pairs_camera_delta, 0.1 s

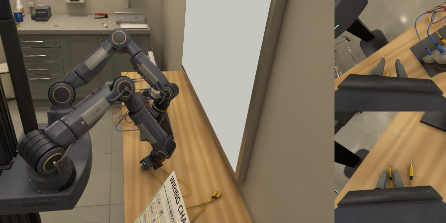R -101 256 1389, -43 48 77, 73 -32 60, 19. L -101 72 1408, -50 71 50, 47 -26 84, 30. Base. Camera 950, 4 -86 -51

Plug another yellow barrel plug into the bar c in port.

R: position x=+0 y=+0 z=+0 grip=-19 | L: position x=+0 y=+0 z=+0 | base forward=+0 left=+0 turn_left=+0.0
